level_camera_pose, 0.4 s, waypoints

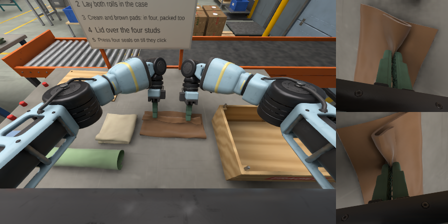R 91 450 307, -3 81 -59, -1 -59 -81, 4. L -59 451 324, -3 81 -58, 0 58 82, 4. Base. Head 0 53. Camera 480, 0 80 60, 100 0 0
R523612327497581441499441419004 L485613331497581442500558582004 B500500500 E500500

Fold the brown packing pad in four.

R523611327497581441499441419036 L485611331497581441500559581036
